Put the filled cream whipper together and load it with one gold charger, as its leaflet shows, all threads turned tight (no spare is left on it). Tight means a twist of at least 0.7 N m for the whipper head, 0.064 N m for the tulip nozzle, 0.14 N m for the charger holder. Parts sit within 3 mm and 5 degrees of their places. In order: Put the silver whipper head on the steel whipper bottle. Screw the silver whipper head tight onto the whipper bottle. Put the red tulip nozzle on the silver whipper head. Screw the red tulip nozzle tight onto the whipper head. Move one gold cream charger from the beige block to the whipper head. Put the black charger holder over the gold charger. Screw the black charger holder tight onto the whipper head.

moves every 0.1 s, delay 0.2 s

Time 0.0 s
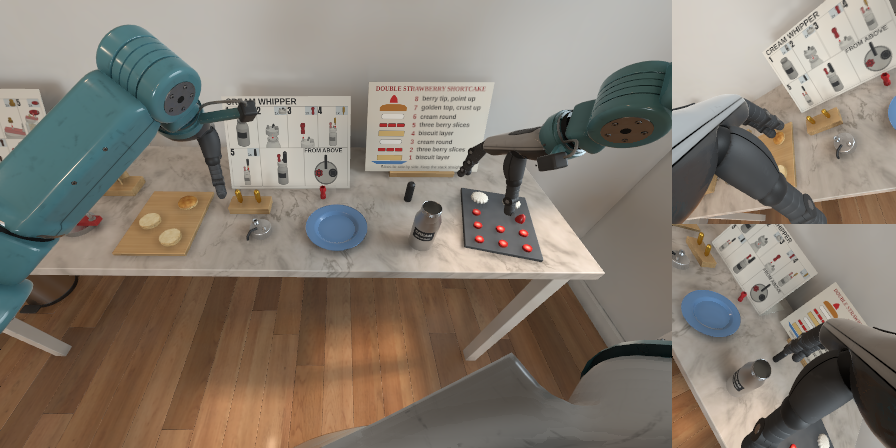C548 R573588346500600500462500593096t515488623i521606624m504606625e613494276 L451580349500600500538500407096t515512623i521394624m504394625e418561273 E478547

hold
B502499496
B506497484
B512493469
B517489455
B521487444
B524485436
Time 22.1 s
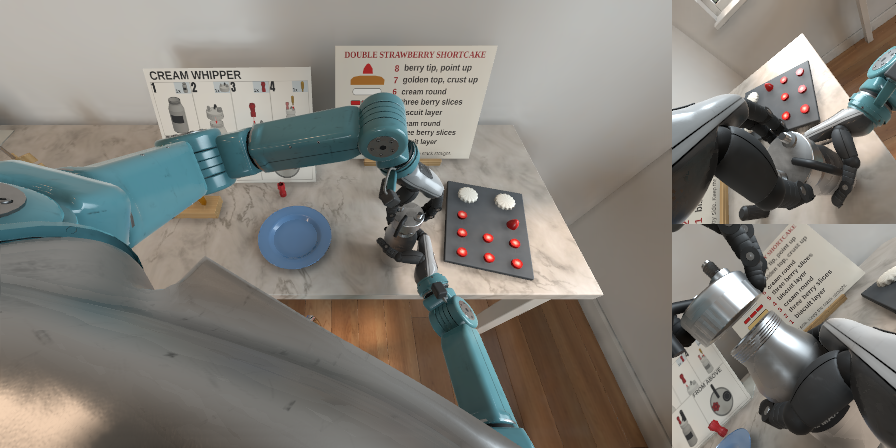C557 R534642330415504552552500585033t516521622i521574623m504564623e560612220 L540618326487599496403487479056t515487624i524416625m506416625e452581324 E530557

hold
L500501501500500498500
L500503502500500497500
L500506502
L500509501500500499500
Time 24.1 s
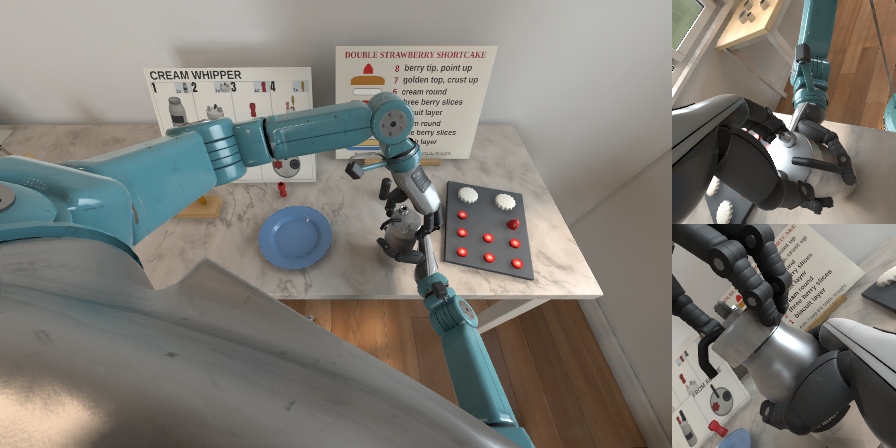C557 R534642330415504552552501585033t515521622i521574623m504564623e560612220 L540624327494599508431490572056t516487624i524417625m506417625e460576327 E530557

L499502501501551500500t501457487i498524496m501523494
L499502501501539500500
L499502501501526500500
L499502501500514500500
hold
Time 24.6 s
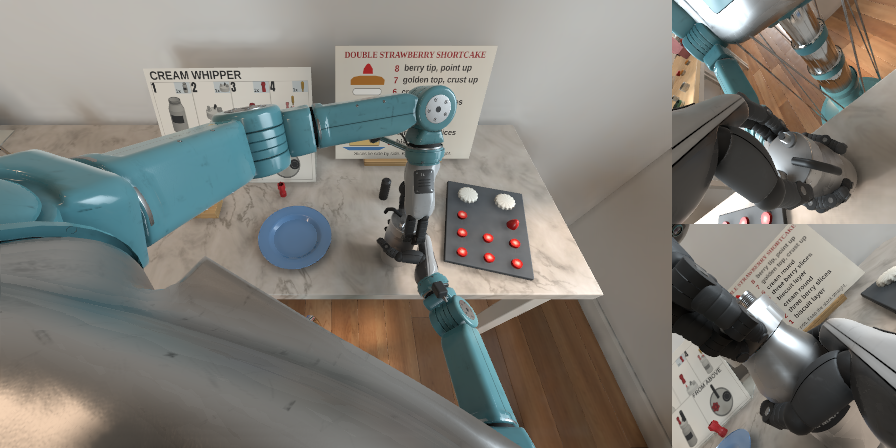C557 R534642330415503552552501585033t515521622i521574623m504564623e560612220 L541624327503599511500489599056t515487624i524417625m507416625e476570326 E530557

hold
Lt502467492i498518498m500518496
Lt500488499i499506500m500506499
L499501501t500501500i500499500m500499500
L499500501t500501500i500499500m500499500
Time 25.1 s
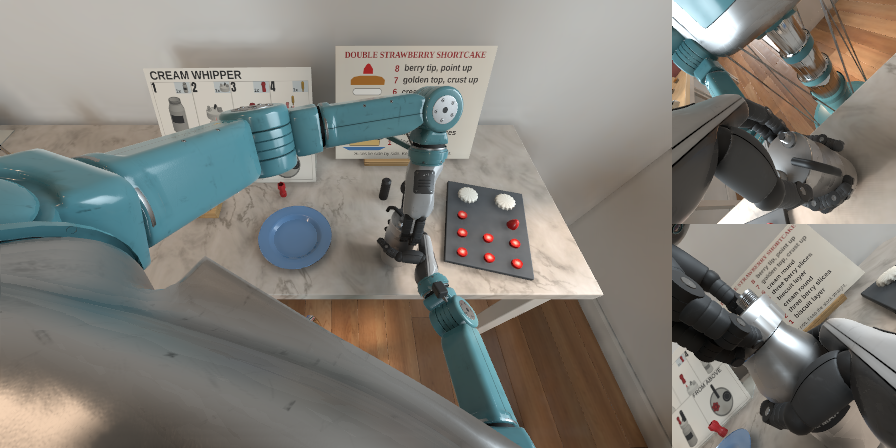C557 R534642330415503552552501585033t515521622i521574623m504564623e560612220 L541624327503599511504489599057t515488624i524416625m507416625e478570325 E530557

L500495501501499501500t500501500i500498500m500499500
L500487501501497501500t500502500i500498500m500498500
L500481500500492500500t500506500i500495500m500495500
L500481500500484500500t500511500i499490500m500489500
L500486500500468501500t500508500m500492500e477500507
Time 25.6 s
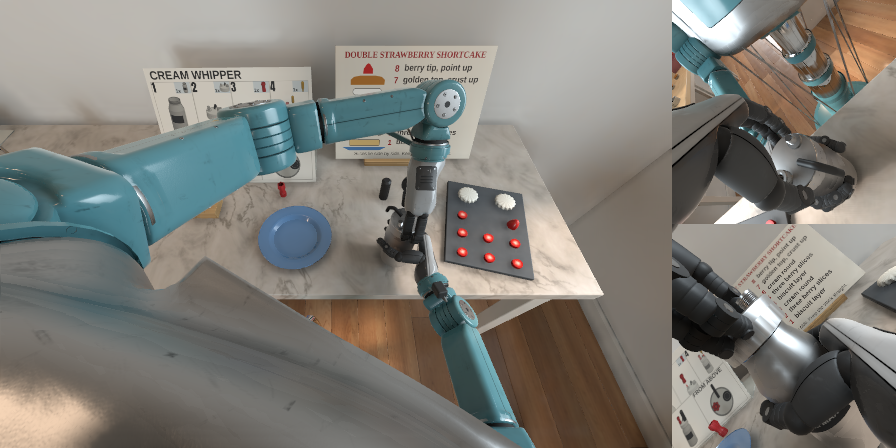C557 R533642330414504552552501586033t515521622i521574623m504564623e560612220 L541619327502599512498488599065t515492624i525412625m507412625e476569326 E530557

L500491500500452501500t500503500i499497500m499497500e466505507
L500495500499445501500i500503500m499503500
L501498500499444500500i500505500m500504500
Rt503531492 L501500500499444500500m500503500
L500500500498444500500
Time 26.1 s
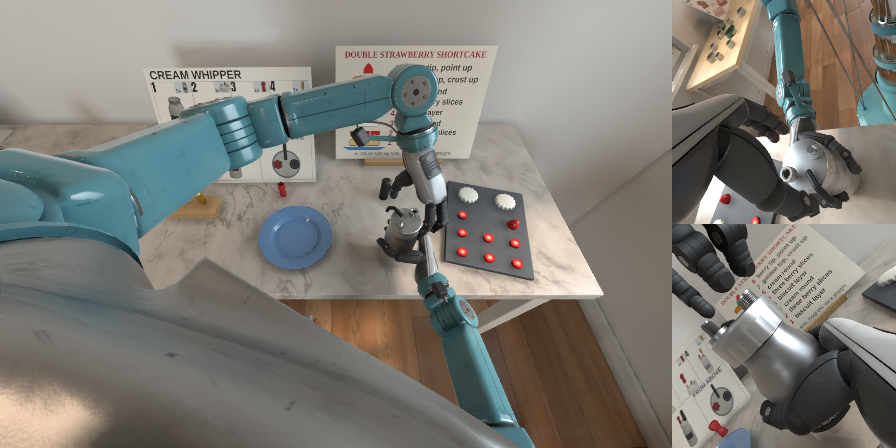C557 R534641330414504552552501586033t514521622i521574623m504564623e560612220 L541614327491599509426487566077t515499624i524407625m506407625e460571329 E530557

L500500501498444500500
L500500501498444501500
L500502501499444501500
L500506501499445500500
L500512501499450500500
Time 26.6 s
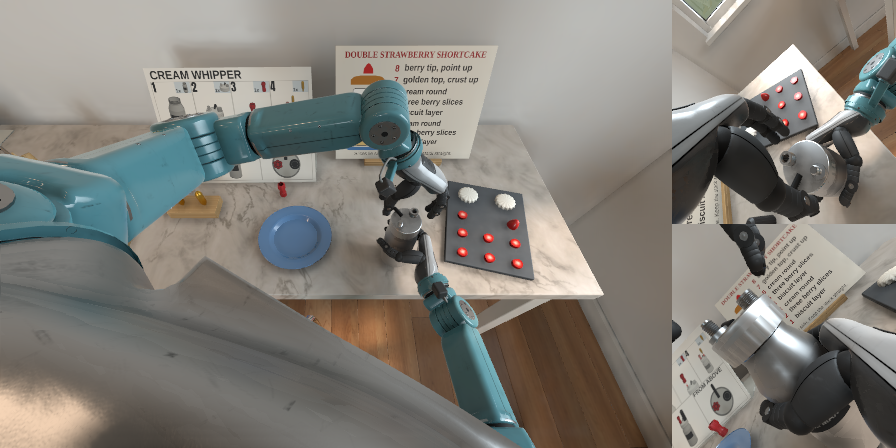C557 R534641330414504552552500586033t515521622i521574623m504564623e560612220 L541614327488599495406487470075t515498624i524409625m506408625e452577326 E530557

L500517500500456500500
L500519500500466500500
L500516500500477500500
L500509501500489500500
hold
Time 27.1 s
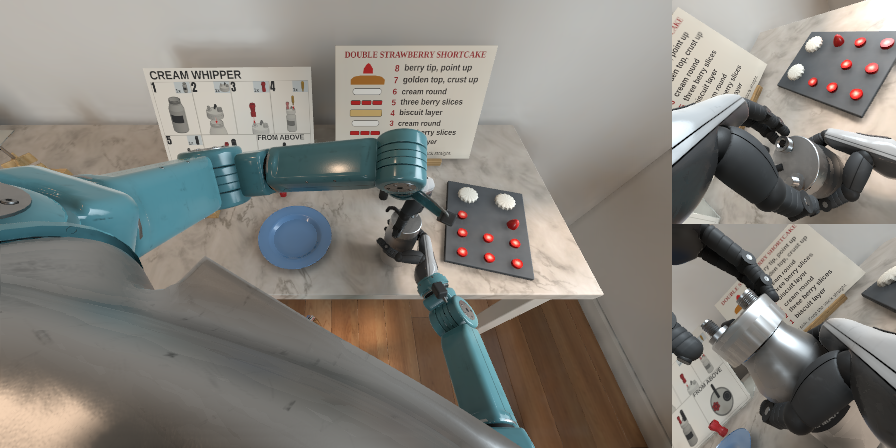C557 R533641330414503552552501586033t515521622i521574623m504564623e560612220 L541622326495599487449486415075t515498624i524409625m506408625e459586320 E530557

L500501500
hold
Lt500498500i500503500m500503500
L499501499500500501500t500495500i500505500m500505500
L499502499i500505500m500505500
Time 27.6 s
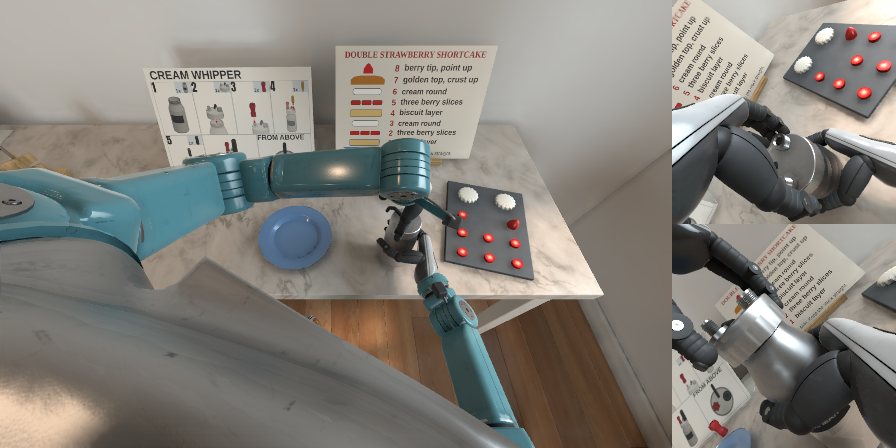C557 R534641330414503552552501586033t515521622i521574623m504564623e560612220 L541623326495599487451487414074t515498624i524409625m506409625e459586319 E530557

L499502499t500495500i500505500m500505500
Lt500496500i500505500m500505500
Lt500496500i500501500m500505500
Lt500496500i500499500m500500499
Lt500499500i500501500m500501500
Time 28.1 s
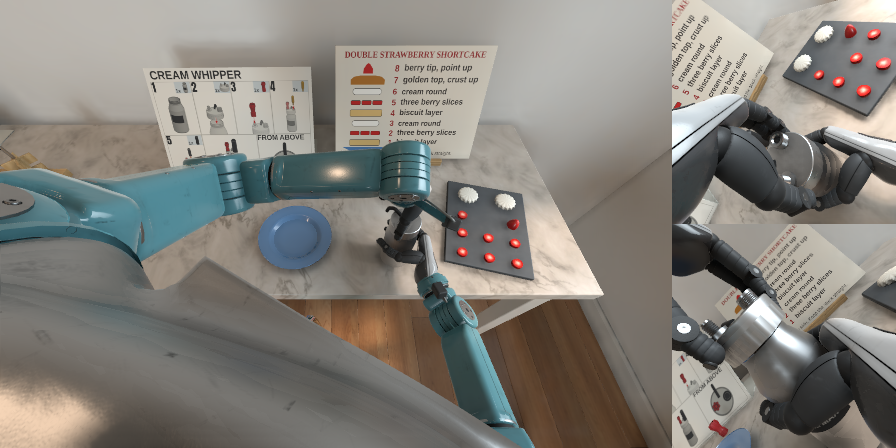C557 R533641330414504552552500586033t515521622i521574623m504564623e560612220 L541624326494599487451486414062t515492624i524415625m506415626e459587319 E530557

L500500500500502500500t501484499i499509500m500509499
L500500500500509500500t502469494i499518498m500517496
L500500500500518500500t503458489i498523497m499522494
L500500499500533500500
L500500499500546500500t503457488i498525496m500523494e481482513
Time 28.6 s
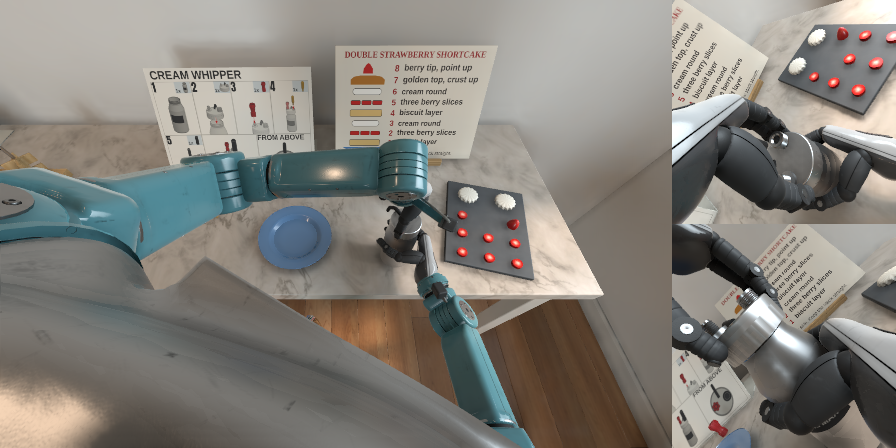C557 R533641330415503552552500585033t515521622i521574623m504564623e560612220 L540624326493599488440486421057t516488624i524416625m506417625e457586320 E530557

L500500500500552500500
L500500500500553500500
L500500499500553500500
L500500499500552499500
L499500499500552499500
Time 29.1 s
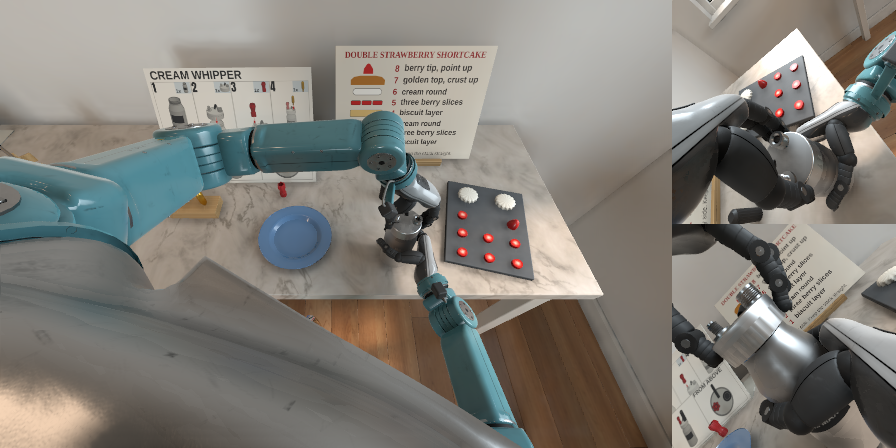C557 R533642330415503552552501585033t515521622i521574623m504564623e560612220 L540624326486599500401486500057t516488625i524417625m506417625e451576326 E530557

L499500499500553500500
L500500499501554500500
L500500499501554500500
L499500499501553500500
L499500500500553500500
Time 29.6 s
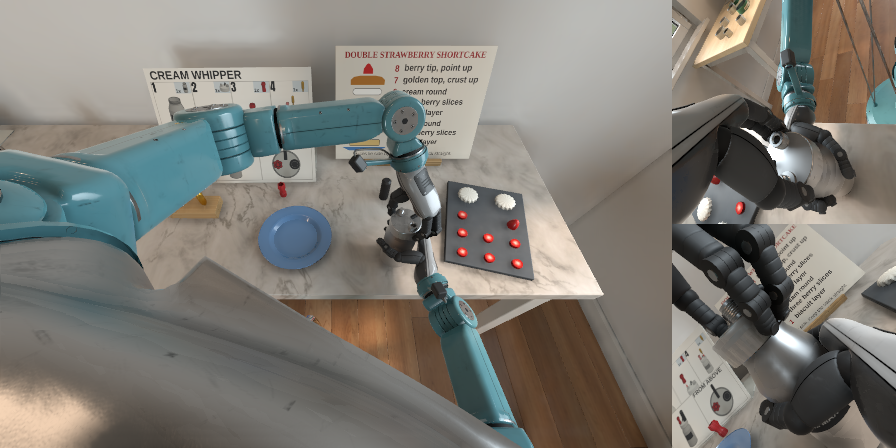C557 R533642330415503552552500585033t515521622i521574623m504564623e560612220 L540624326493599511444487582057t516489625i524417625m506417625e464571328 E530557

L499500500500553499500
L499500500501551499500
L500500500501540500500
L500500500500526500500
L500500500500513500500
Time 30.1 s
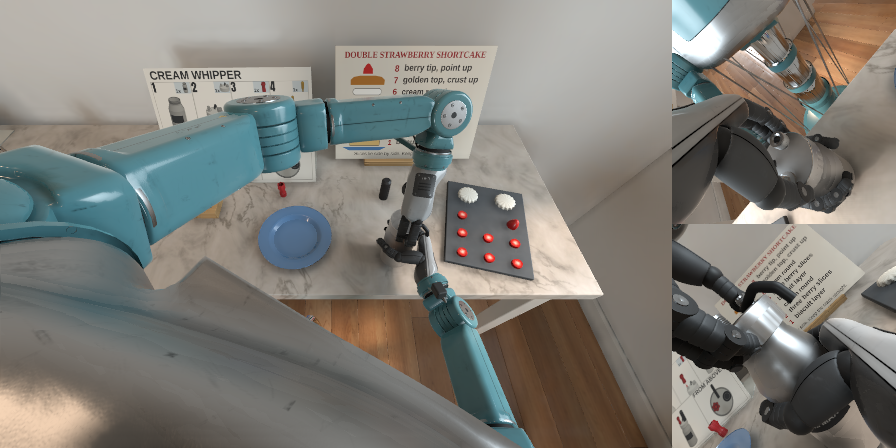C557 R533642330415504552552500585033t515521622i521574623m504564623e560612220 L540624326505599512530487595056t516489625i524417625m506417625e482567325 E530557

hold
L500500500500501500500
Lt502457487i498523496
hold
Lt501466492i498518497m500517496
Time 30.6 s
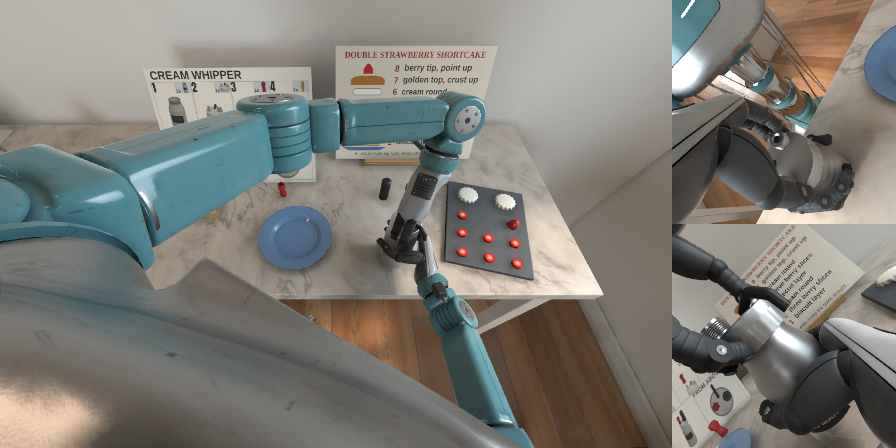C557 R534642330415503552552501585033t515521622i521574623m504564623e560612220 L541624326507599512541486590056t516489625i524417625m506417625e484566324 E530557

L500499500t500488499i499506500m500506499
Lt500501500i500499500m500499500
Lt500501500i500499500m500499500
L500498500500499500500t500501500i500498500m500498500
L500493500500493500500t500501500i500498500m500498500
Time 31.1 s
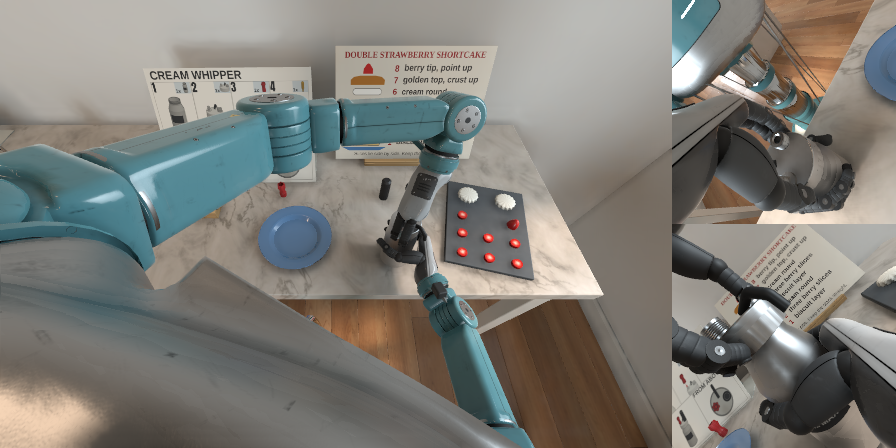C557 R534642330415503552552501585033t515521622i521574623m504564623e560612220 L541624326507599512541487590061t515491625i524415625m507415625e484566324 E530557

L500487500500485500500t500505500i500495500m500495500e490494507
L500483500500472500500t500510500i500491500m500491500
L500482501500461500500t500507500i500494500m500493500
L500486501500454500500t500502500i499498500m500498500
L500491500499450501500i499502500
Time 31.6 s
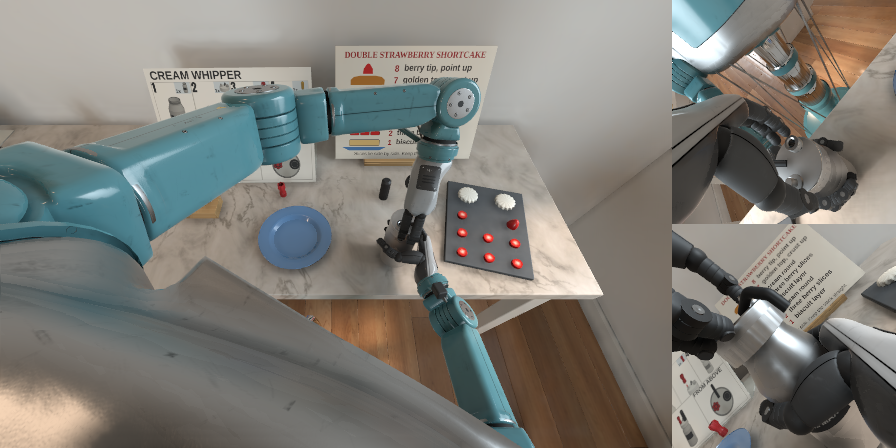C557 R534642330415503552552501586033t515521622i521574623m504564623e560612220 L541617326502599514503486599077t515499625i524407626m507407625e477565328 E530557

L501496500499448501500m500502500
L501499501499448500500i500501500e465506504
L500500501499448500500t500499500
L500500501499448500500
L500500501499448500500
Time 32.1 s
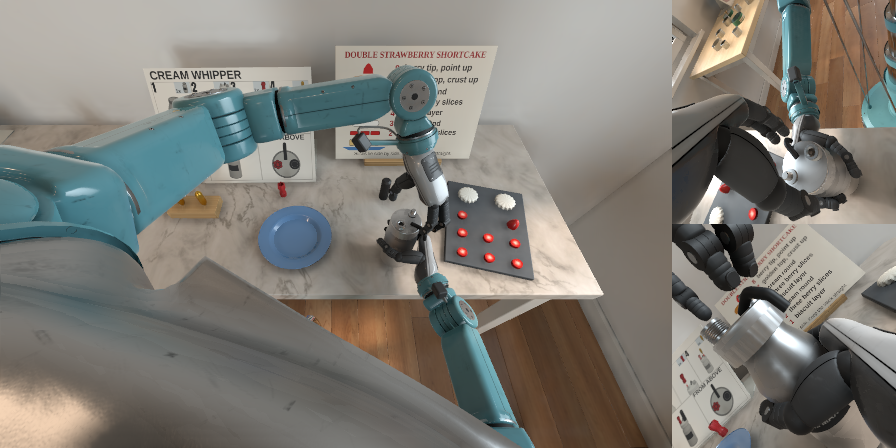C557 R534641330415503552552500586033t515521622i521574623m504564623e560612220 L541615326489599509421486560075t515498625i524409626m507409625e459568330 E530557

L500500501499448500500
L500500500500448500500
L500501500500448500500
L500502501500448500500
L500505502500448500500
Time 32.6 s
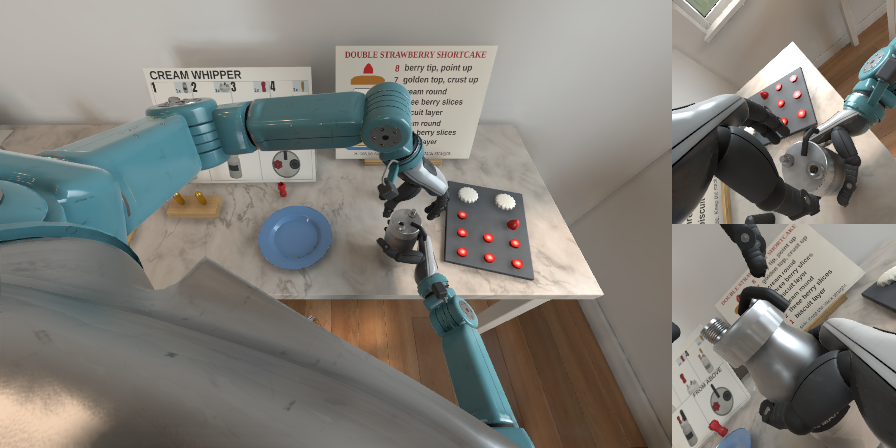C557 R534642330415504552552500586033t515521622i521574623m504564623e560612220 L540615326486599496406486470074t515498625i524409626m507409625e452572329 E530557

L500512501500451500500
L500518501500457500500
L499519500500467500500
L499516500500478500500
L500509500500488500500
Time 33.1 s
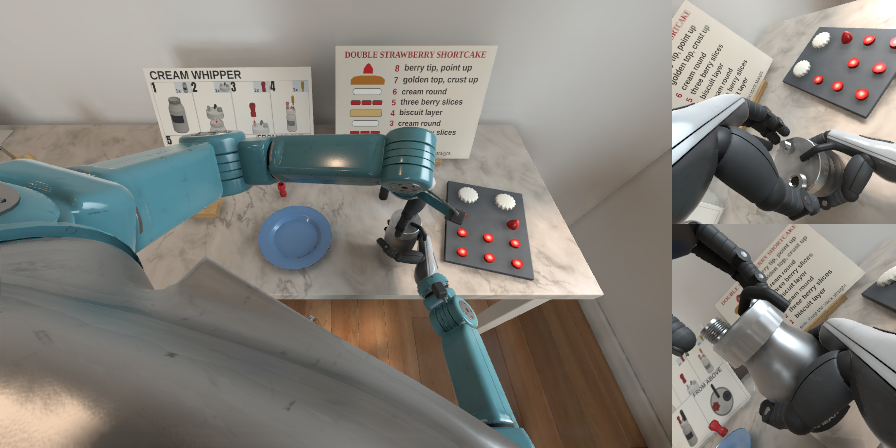C557 R533641330415503552552500586033t515521622i521574623m504564623e560612220 L541621326495599487458486410074t515498625i524409626m507409625e461582323 E530557

L500503500
Rt501531492i499483497
hold
Lt500498500i500502500m500503500
L499501501500501500500t500496500i500504500m500505500
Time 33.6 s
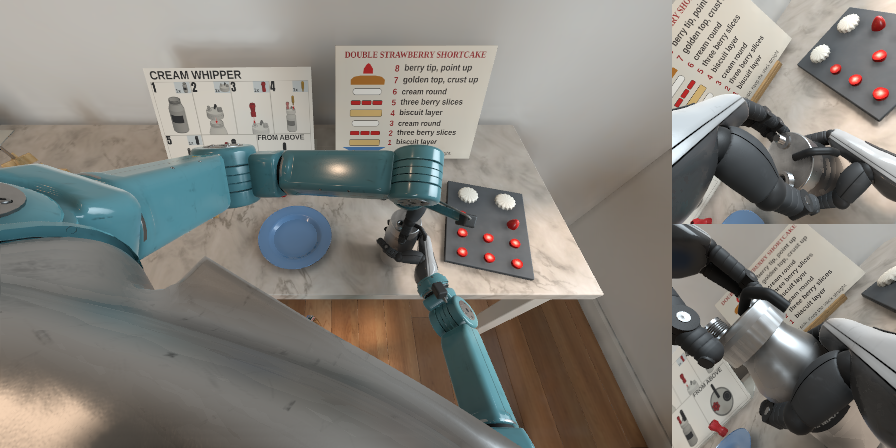C557 R534641330415503552552500586033t515521622i520574623m504564623e560612220 L541623326496599486468486406074t515498625i524409626m507409625e463584321 E530557

L499502501501501500500i500504500m500505500
Lt500496500i500504500m500505500
Lt500496500i500504500m500505500
Lt500496500i500504500m500505500
Lt500496500i500504500m500499500
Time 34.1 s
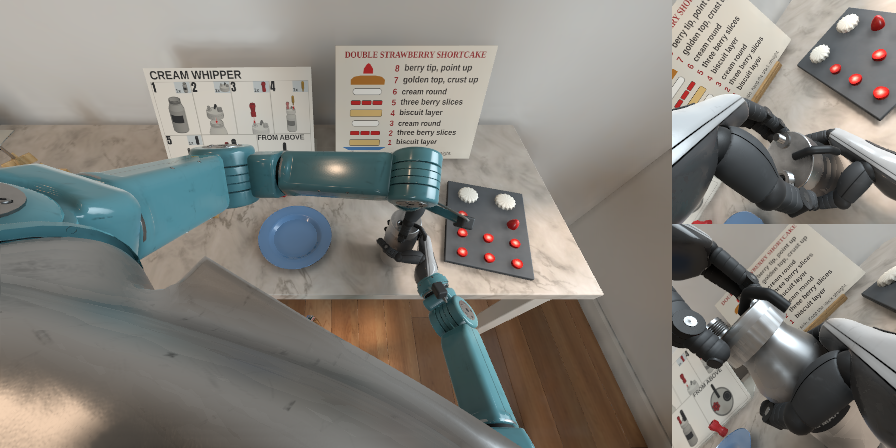C557 R534641330415503552552500586033t515521622i520574623m504564623e560612220 L540624326496599487467487407064t516493625i524414626m507415625e462584321 E530557

Lt500496500i500499500m500499500
L500500500500502500500t500493500i500503500m500505499
L500500500500509500500t501477497i499512499m499514497e493494505
L500500500500520500500t502462491i498521497m499522495
L500500500500536500500t502459489i498522497m499522495
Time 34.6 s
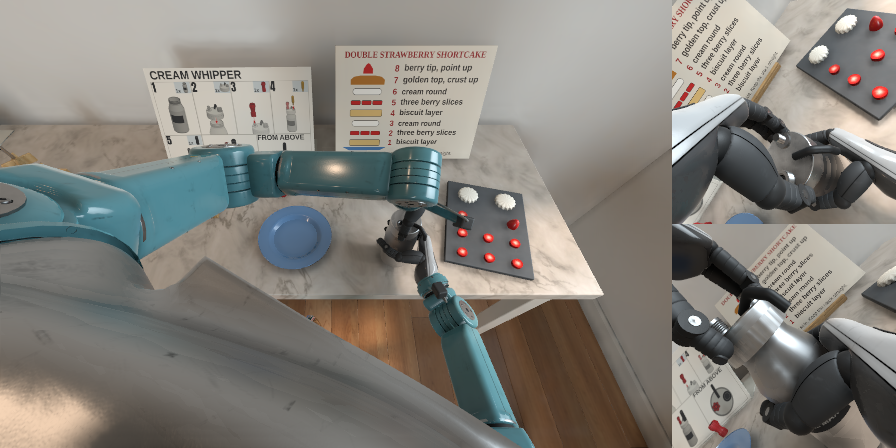C557 R534641330415503552552500586033t515521622i520574623m504564623e560612220 L540624326495599488462487409058t516489625i524416626m506416625e461583322 E530557

L500500500500548500500t502458488i498524496m500524494
L500500499500554500500
L500500499500556500500i499524496
L500500499499555500500
L500500499499553500500
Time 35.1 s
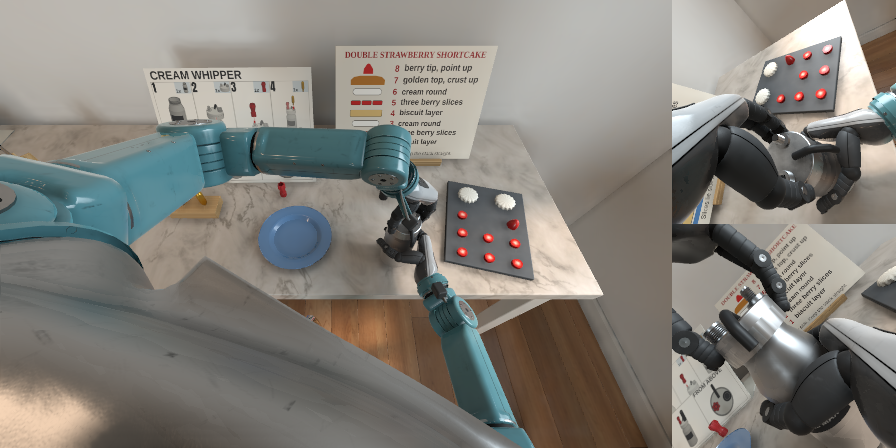C557 R533642330415503552552501585033t515521622i520574623m504564623e560612220 L540624326487599497406487469056t516488625i523417625m506417625e451575327 E530557

L499500500500553500500
L499500499501554500500
L499500499501555501500
L499500499500555501500
L499500499500556500500
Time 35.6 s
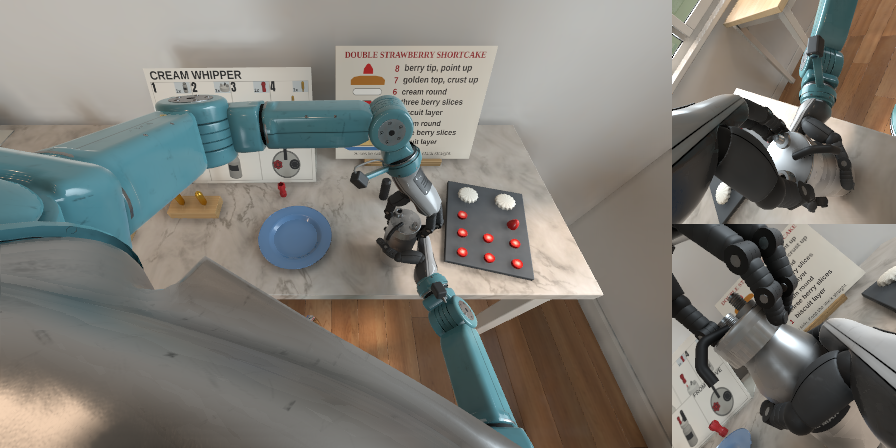C557 R533642330415503552552500585033t515521622i520574623m504564623e560612220 L540624326490599509422487562056t516488625i524417625m506417625e458569330 E530557

L499500500501556500500
L499500500501556500500
Rm501485494 L499500500501555500500e539486493
L499500500501545500500
L500500500501531500500
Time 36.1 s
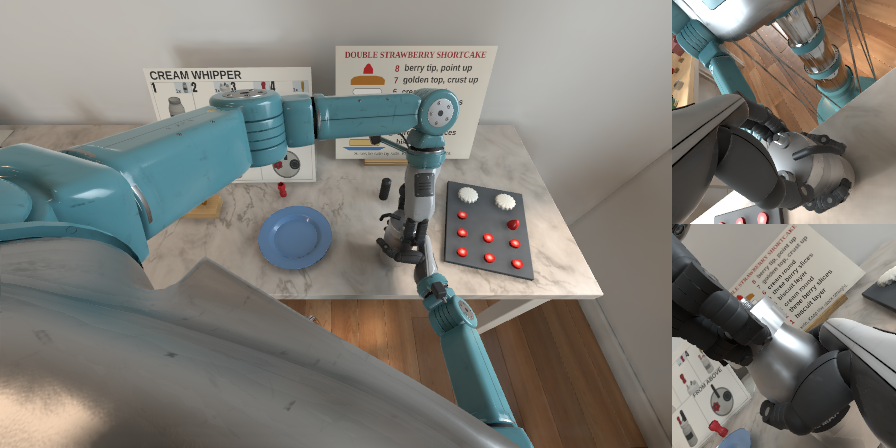C557 R533642330415503552552500585033t515521622i520574623m504564623e560612220 L540624326503599513513486598056t516488625i524417625m506417625e479565327 E530557

L500500500501517500500
hold
hold
L500499501t501463491i498520497m500520495
Lt500484498i499508500m500508499
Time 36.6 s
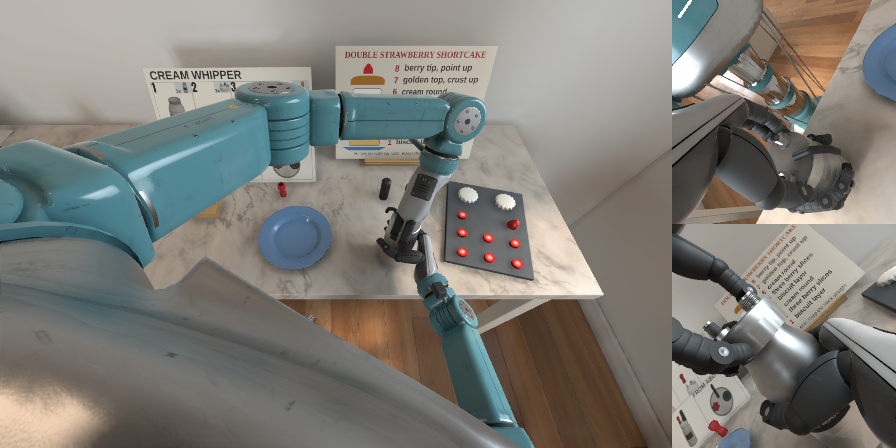C557 R533642330415504552552501585033t515521622i521574623m505564623e560612220 L541624326507599513541486590056t516488625i524417625m506418625e484563325 E530557

Lt500501500i500499500m500500501
L500498500500499500500t500501500i500499500m500499500
L500492500500493500500t500501500i500499500m500499500
L500486500500484500500t500501500i500498500m500498499
L500483500500472500500t500504500i500496500m500496500
L500482500500462500500t500509500i500490500m500490500
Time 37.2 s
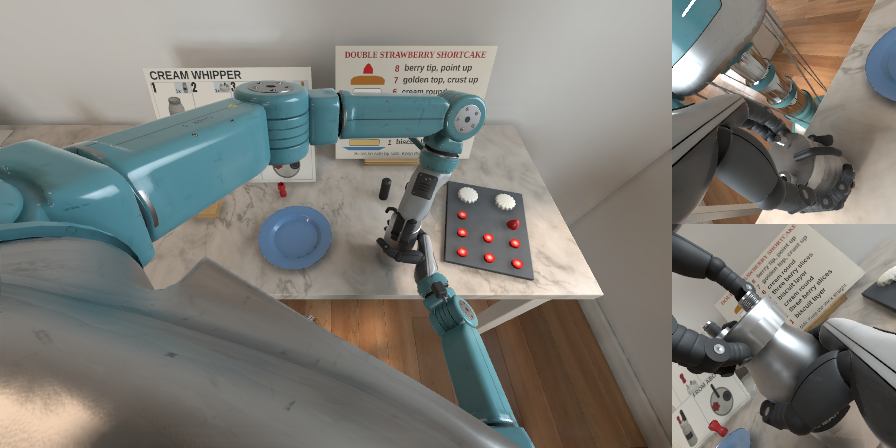C557 R533642330414504552552501586033t515521622i521574623m505564623e560612220 L541622326506599513534486593061t516491625i524415626m506415626e482562327 E530557

L500486500500453500500i500492500m500492500e467501511
L500492500499447500500t500504500i500497500m500497500e462503509
L501496500499444499500i499502500m500502500e461504507
L501498501499444499500t500499500
L500500501499444500500
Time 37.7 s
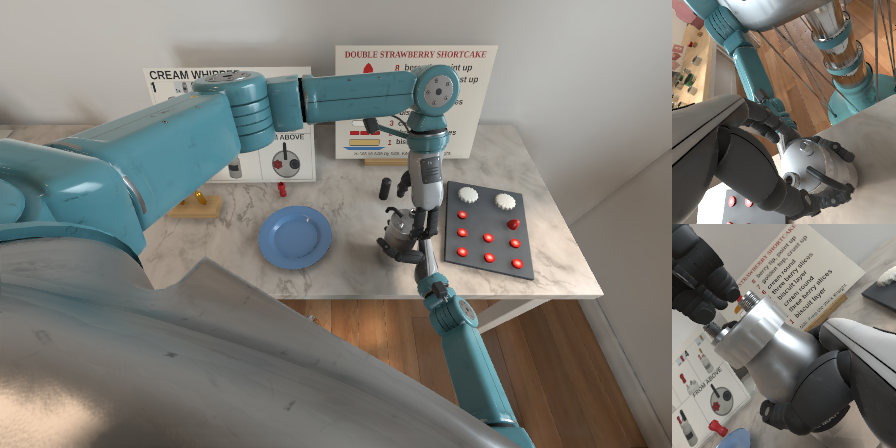C557 R534642330414504552552501586033t515521622i521574623m505564623e560612220 L540615326494599514456485589078t516499625i524406626m506406625e464563331 E530557

L500501501499444500500i500501500
L500500500499445499500
L500500500499446499500
L500500500499446499500
L500500501499445499500
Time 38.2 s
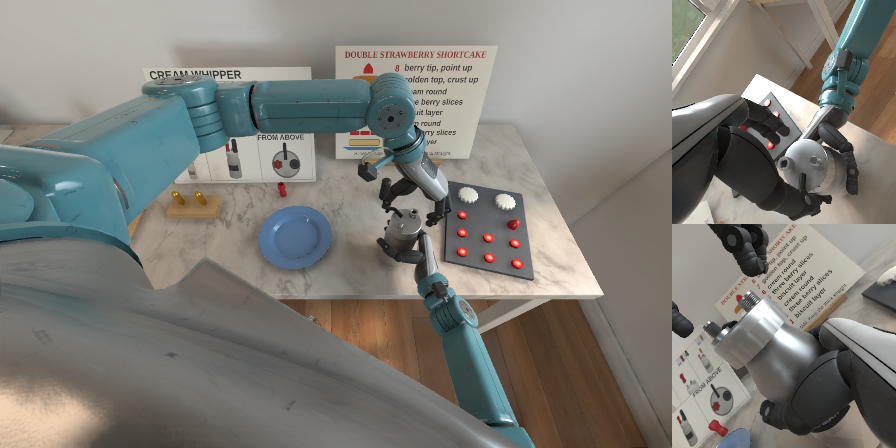C557 R534642330414504552552501586033t515521622i521574623m505564623e560612220 L540615326486599502401486508075t516498625i524409626m506408626e451565331 E530557

Rt503531493m500485493 L500502501499444499500
L500505501500444500500
L500511501500448500500
L500517501500455500500e525518488
L499519501500466500500e520514489
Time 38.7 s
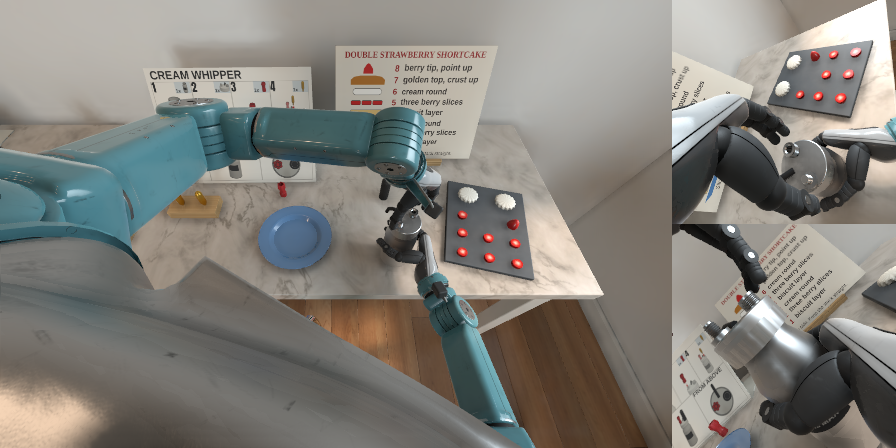C557 R534641330414504552552500586034t515520622i520574623m504564623e560612220 L540616326493599489441487421075t516498625i524409626m506408626e459574327 E530557

L499517500500476500500e514512491
L500511500500487500500
L500504500
hold
hold
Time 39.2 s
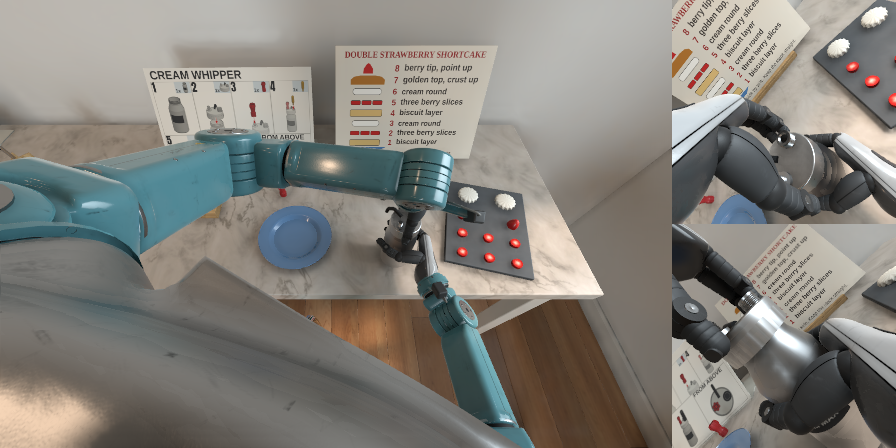C557 R533641330415503552552500586034t515520622i520574623m504564623e560612220 L541624326499599487484487402075t516498625i524409626m506408626e465579324 E530557

L499501501499500500500i500501500m500502500
L499502501t500496500i500504500m500505500
L499502500499500500500
Li500504500m500505500
Lt499497500i500504500m500505500
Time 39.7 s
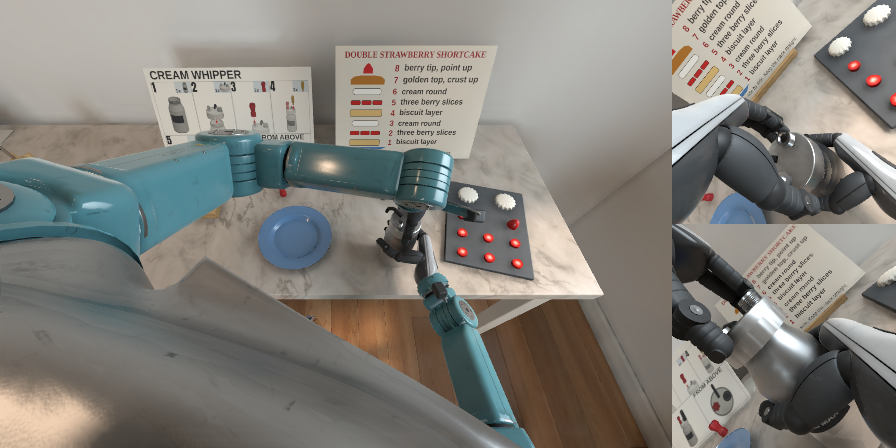C557 R534641330415503552552500586034t515520622i520574623m504564623e560612220 L540624326499599486484486402070t516497625i524411626m506411626e465579324 E530557

Lt499497500i500504500m500505500
Lt500497500i500504500m500500499
L500500500500502500500t500497500i500499500m500499500
L500500500500510500500t500497500
L500500500500520500500t500496500
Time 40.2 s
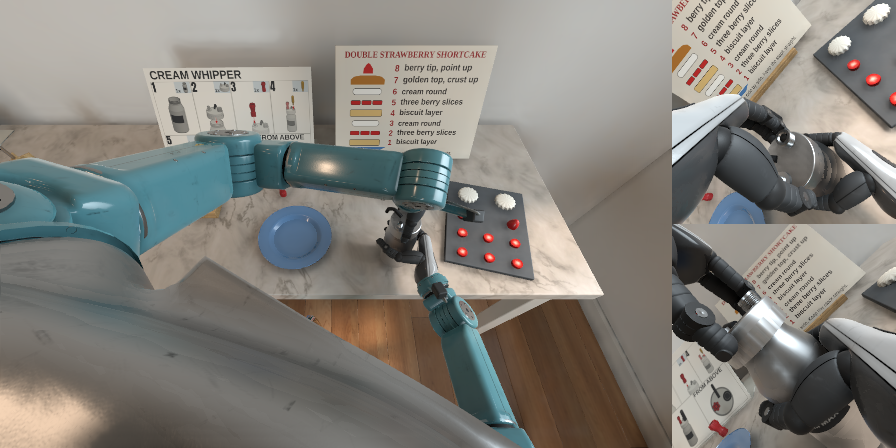C557 R534641330415503552552500586034t515520622i520573623m504564623e560612220 L540624326499599486483486402062t515492625i524415626m506415625e465579324 E530557

Rt502532492 L500500500500536500500
L501500500500549499500t500494500i500503500m500504499e472483512
L500500500500555499500t501478497i499511500m500512498
L500500500500556499500t502463491i499520498m500520495
L500500499500555499500t502459488i498521497m500522494
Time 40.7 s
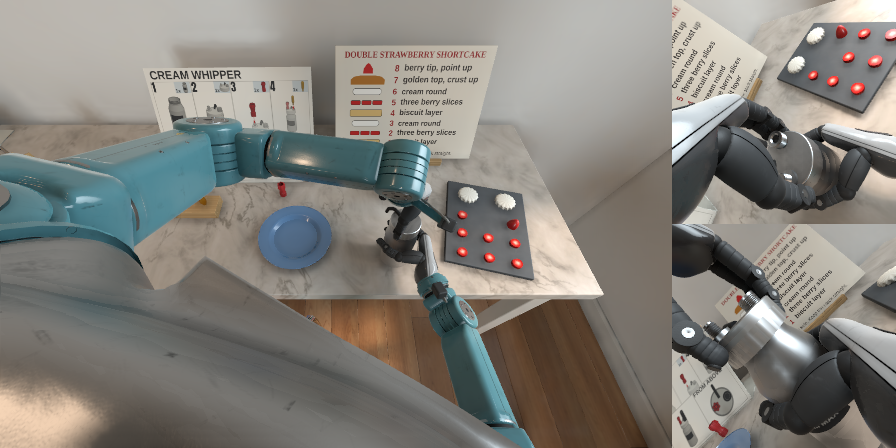C557 R534641330415503552552500585034t515520622i520573623m504564623e560612220 L540624326491599489431486429060t516489625i524414626m506414625e454573328 E530557

L500500499500554499500t502458487i498524496m500524494e497478509
L500500499500552499500e507469511
L500499500501550499500m500524494
L500499500501550500500e520490503
L500500499500552500500
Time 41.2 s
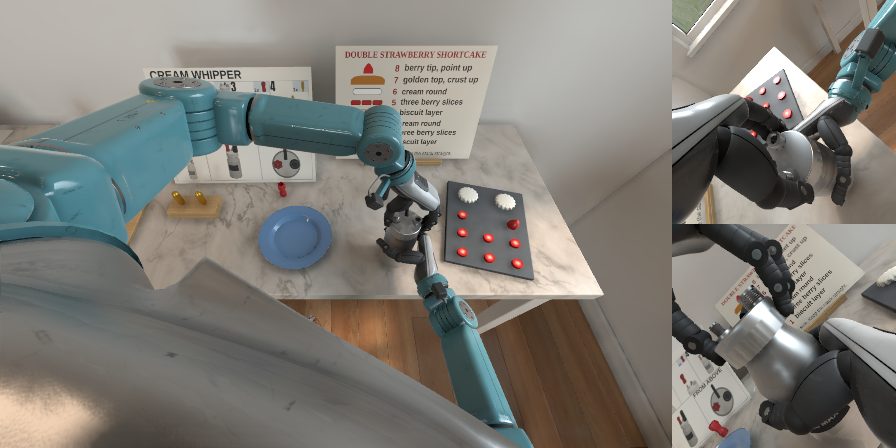C557 R533642330415503552552500585034t515520622i520573623m504564623e560612220 L540625326488599502403487519056t516487625i524416625m506416625e453562333 E530557

L500500499500554500500
L499499499501556500500
L499499499501557499500
L499500499501557499500e541494491
L499500499501556500500
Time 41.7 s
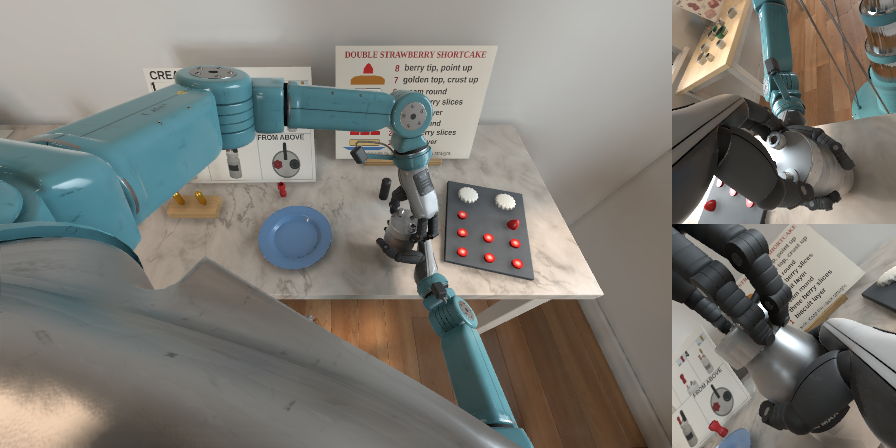C557 R533641330415503552552500585034t515520622i520573623m504564623e560612220 L540625326496599512462487592056t516487625i524416625m505416625e471562331 E530557

L499500500501556500500
L499500500501557500500
L499500501502557500500e525490490
L499499501502549500500
L499499501501536500500
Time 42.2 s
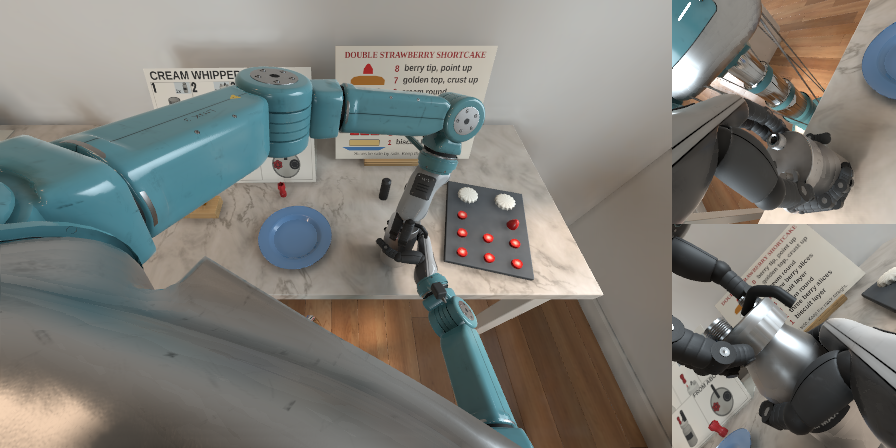C557 R533642330415503552552500585034t515520622i520573623m504564623e560613220 L540625326510599510560486579056t516488624i524416625m505417625e488558325 E530557

L499499501500522500500
L500499500500510500500
Rt501532492i500485498
hold
hold
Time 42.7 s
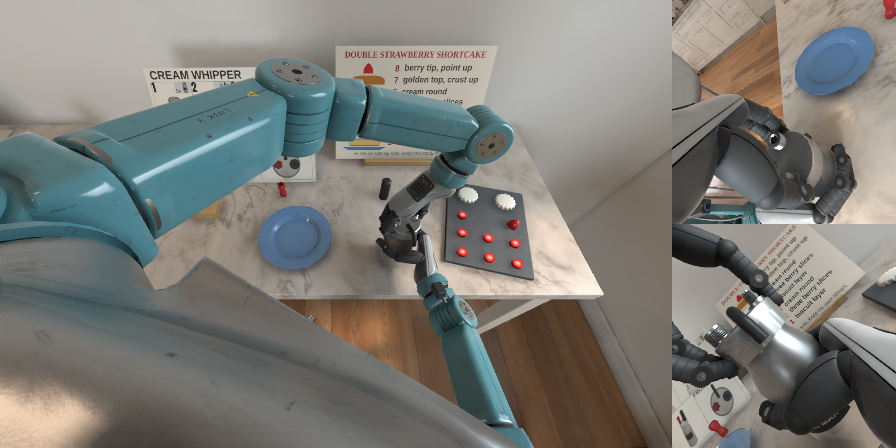C557 R533641330415504552552500585034t515520622i520573623m504564623e560612220 L541625326514599505589486542056t516487624i524416625m505417625e491557324 E530557

Lt501457487m501523494
L499499500
hold
L499498500
hold
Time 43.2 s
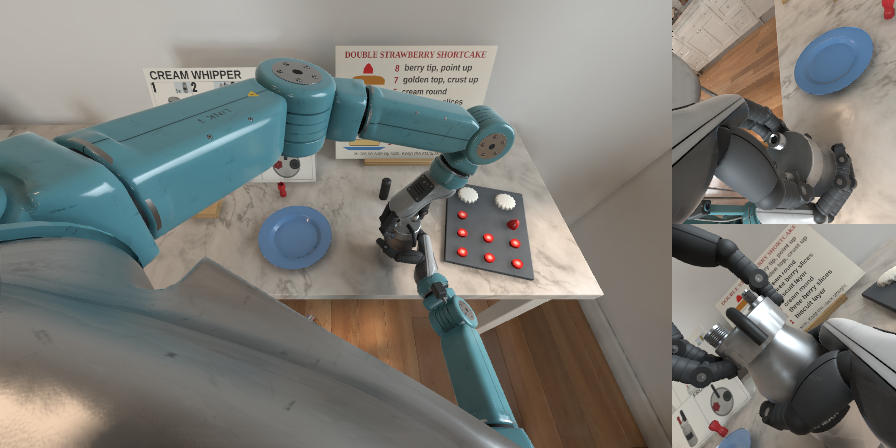C557 R533641330415503552552500585034t514520622i521574623m504564623e560612220 L540625326514599505589485543056t515487624i524416625m506416625e491557324 E530557

L500498500500500500500
hold
Lt501467492i498517498m500518496
Lt500488499i499506500m500506499
Lt500501500i500499500m500499500
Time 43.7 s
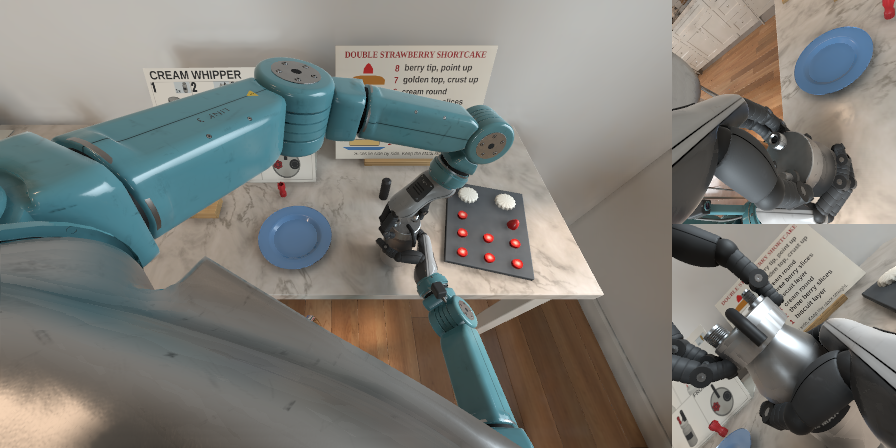C557 R533641330415504552552500585034t514520622i521574623m504564623e560612220 L540625326514599505589485543056t515487624i525416625m506416625e491557324 E530557

Lt500501500i500499500m500499500
L500497500t500501500i500498500m500499500
L499492500500498500500t500501500i500498500m500498500
L499487500500495500500t500505500i500495500m500495500
L500483500500489500500t500511499i499491500m500490500
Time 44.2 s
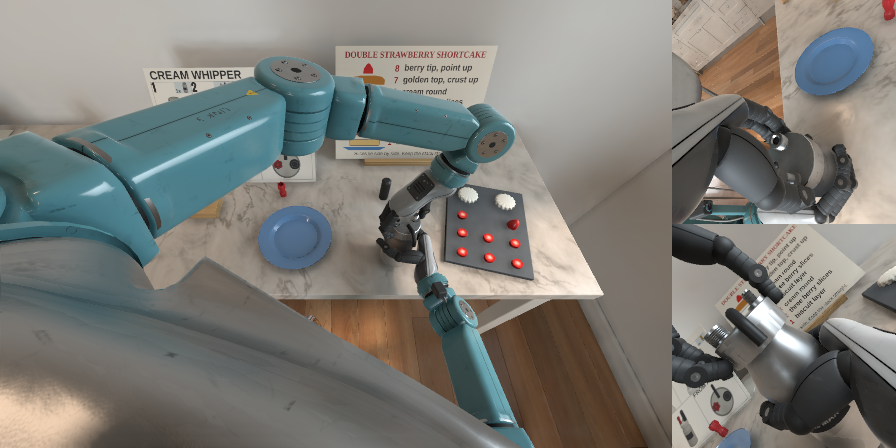C557 R533641330415503552552500586034t514520622i521574623m504564623e560612220 L540623326514599505589485544062t515491625i525413625m506414625e490556324 E530557

L500482500500481500500t500508500i499494500m500493500e495491505
L500486500499466500500t500504500i499498500m500498500e490495507
L500492500499453500500t500499500i500502500m500503500e483501509
L500496500499447501500
L500498500499446501500i500502500
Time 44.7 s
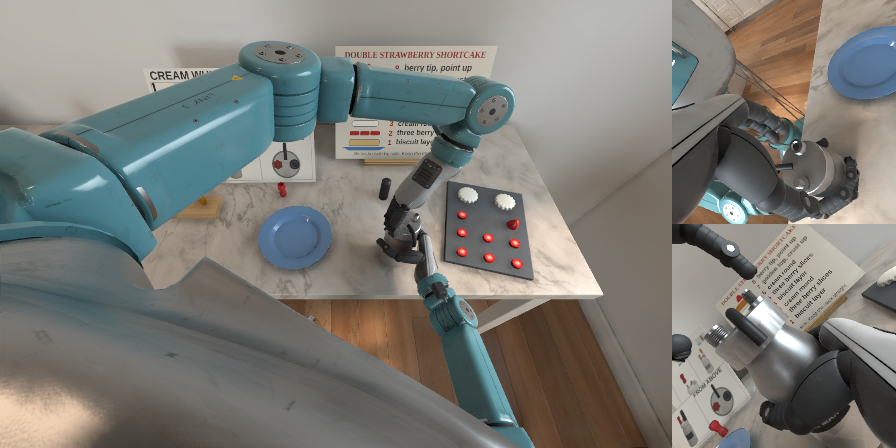C557 R534641330414503552552500586034t514520622i521574623m504564623e560612220 L540615326510599511557485581077t515499624i524407626m506407626e485553328 E530557

L500500500499446500500
L501500501499446500500e462505510
L501500501499446500500
L500500500499445500500e462498508
L500501500499445500500
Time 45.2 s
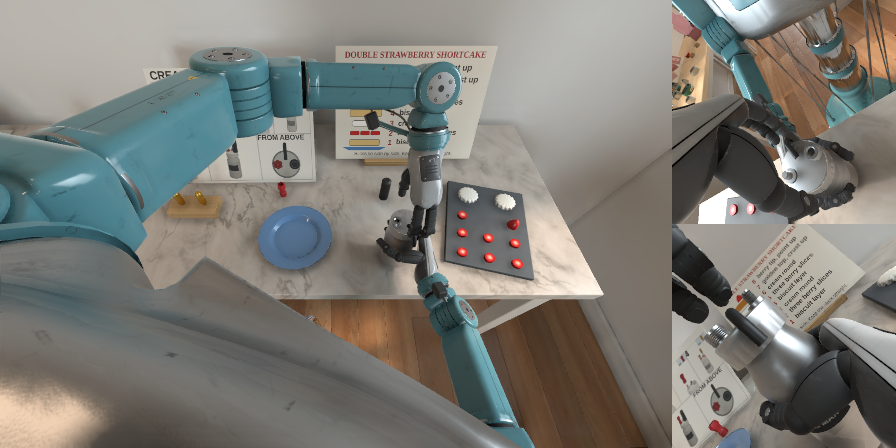C557 R534641330414504552552500586034t514520622i521574623m504564623e560612220 L540615326496599513462487591074t515498624i524409626m506409626e467557333 E530557

L500501501499446500500
L500500501499448500500
L500500500498450500500
L500500500498451500500
L500500501499450500500
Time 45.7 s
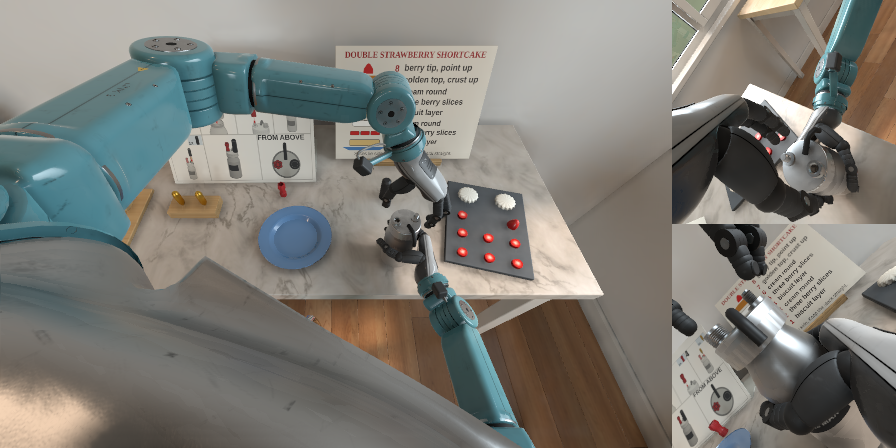C557 R534641330414503552552500586034t514520622i521574623m504564623e560612220 L540615326487599502403487519074t515498624i524409626m506409626e452554335 E530557

L500500501499449500500
L500500501499447500500
L500500501500445501500
L500500502500445501500
L500500501500445500500
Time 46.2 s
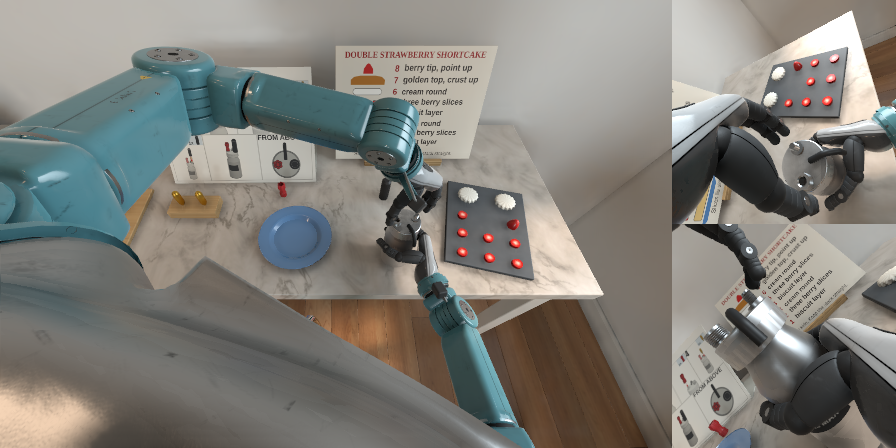C557 R534641330414504552552500586034t514520622i521574623m504564623e560612220 L540615326491599489428486432074t515498624i524409626m506409626e456559334 E530557

L499500501499445500500
Rt503532492i499484498m501486494 L499502500499445501500e536507491
L499505499499446502500e538491494
L499509500500457501500e530486496
L499515501500475501500e517491497
